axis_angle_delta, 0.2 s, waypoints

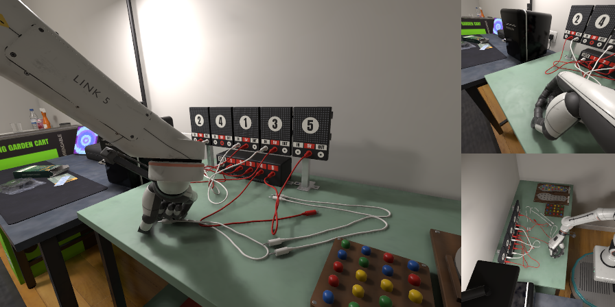R 486 68 779, -25 42 -87, 85 53 1, 0, tips 24 57 154, 27 74 156, 10 63 96, -14 59 86, -30 57 78. Base. Camera 224 -402 1097, 77 58 -28, 59 -81 -6

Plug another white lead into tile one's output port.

position: -1.3 0.5 -0.1; rotation: 0.09 0.19 0.98 2.6; thumb: 0.1 0.4 -0.2; index: 0.1 -0.6 -0.3; middle: 0.0 0.0 -0.2; ring: -0.1 0.1 -0.2; little: 0.0 0.1 -0.2
base: 0.0 0.0 0.0
